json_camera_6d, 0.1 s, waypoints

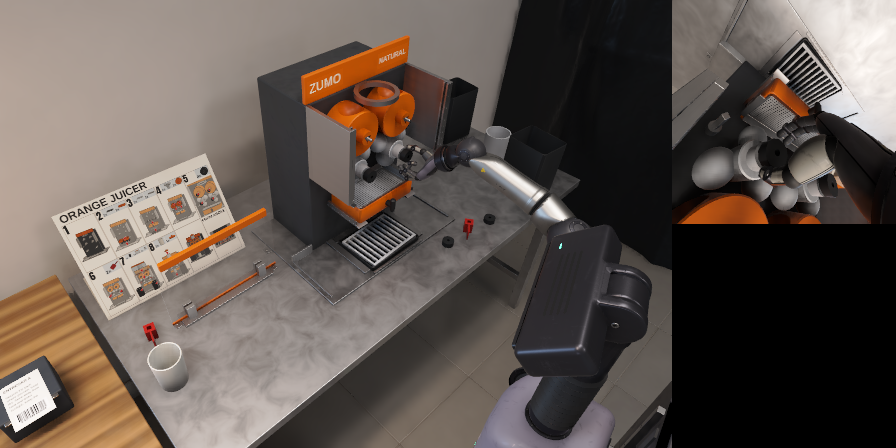R 190 -177 1315, -67 -50 55, -21 84 50, 43, tips 13 11 104, 20 67 105, 5 67 105, -9 34 56. Base. Camera 1775, 0 -74 -68
{"arm": {"position": [0.190, -0.177, 1.315], "rotation": [0.714, -0.213, 0.667, -0.214, 0.841, 0.496], "gripper": 0.043, "thumb": [0.013, 0.011, 0.104], "index": [0.020, 0.067, 0.105], "middle": [0.005, 0.067, 0.105], "ring": [-0.009, 0.034, 0.056]}, "base": [0.000, 0.000, 0.000]}

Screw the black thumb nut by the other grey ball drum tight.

{"arm": {"position": [0.193, -0.181, 1.316], "rotation": [0.543, -0.833, -0.110, 0.522, 0.232, 0.820], "gripper": 0.043, "thumb": [0.013, 0.012, 0.104], "index": [0.020, 0.068, 0.106], "middle": [0.005, 0.068, 0.105], "ring": [-0.009, 0.034, 0.056]}, "base": [0.000, 0.000, 0.000]}
